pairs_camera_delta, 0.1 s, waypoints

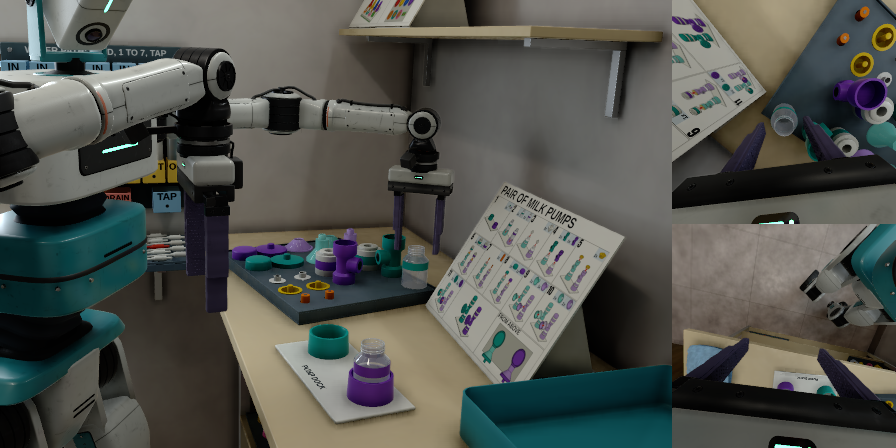R -165 74 907, -3 97 25, -35 -25 90, 128. L 172 46 1523, -3 97 25, -95 -10 29, 70. Base. Camera 529, 3 -97 -25

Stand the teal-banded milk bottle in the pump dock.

R: position x=+0 y=+0 z=+0 | L: position x=-1 y=+32 z=+8 rotation rx=-0.1 ry=+0.3 rz=+0.2 | base forward=+1 left=+0 turn_left=+0.0
